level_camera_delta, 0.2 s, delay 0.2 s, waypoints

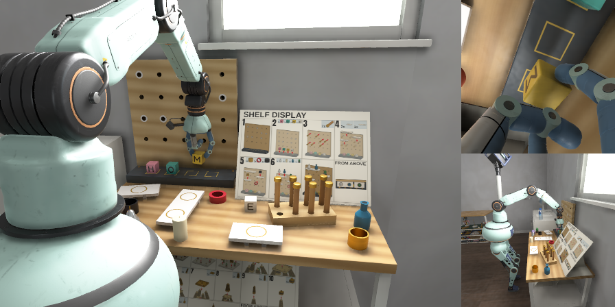R -122 389 1097, -3 100 9, 28 -8 96, 39, tips 0 29 103, 25 13 150, -23 12 149. Base. Camera 502, -1 33 94, 100 2 0

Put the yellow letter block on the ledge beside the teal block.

R475525510499489495485t500500498i496499499m505500499 B500500500
